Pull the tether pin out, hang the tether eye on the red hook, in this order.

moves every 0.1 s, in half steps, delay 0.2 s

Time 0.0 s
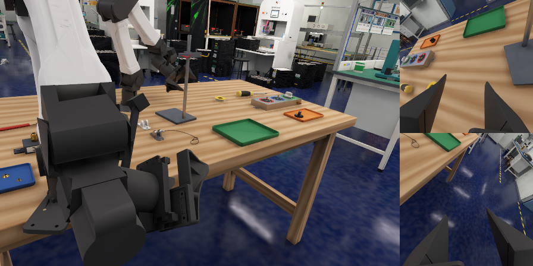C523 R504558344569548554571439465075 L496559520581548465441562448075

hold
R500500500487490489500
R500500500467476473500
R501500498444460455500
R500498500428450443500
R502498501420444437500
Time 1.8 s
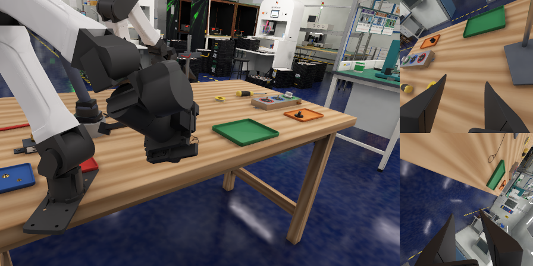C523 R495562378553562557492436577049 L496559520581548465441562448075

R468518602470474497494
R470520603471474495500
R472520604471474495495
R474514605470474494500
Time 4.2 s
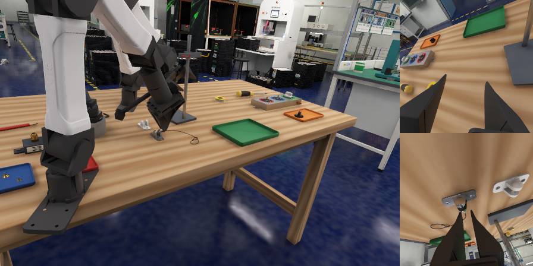C523 R481581438531587539442485580018 L496559520581548465441562448075

R501506498
R498506499500498500482
hold
R500504500
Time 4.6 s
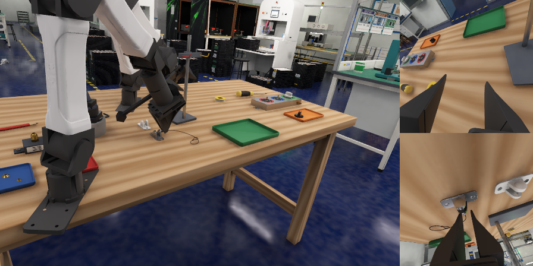C523 R481582438532587539441486580007 L496559520581548465441562448075

R499504502501500503500
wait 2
R509498513503500499500
R524492523506502496500
R536480535513502491500
R548468548523506484500
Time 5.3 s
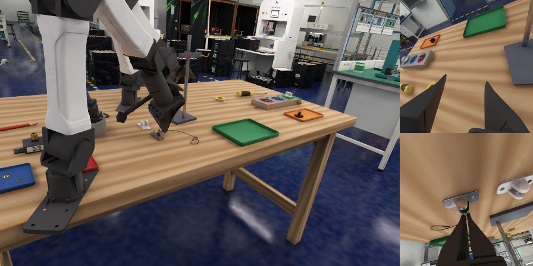C523 R482582438532587538442487580005 L496559520581548465441562448075

R561454558528508478500
R572440568536510471500
R582428579543512465500
R592418589549514459500
R595408593550514460500
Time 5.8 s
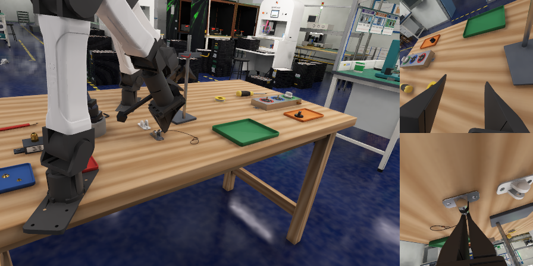C523 R483582438532587538442486580005 L496559520581548465441562448075

R592402591550514462500
R592402591
hold
hold
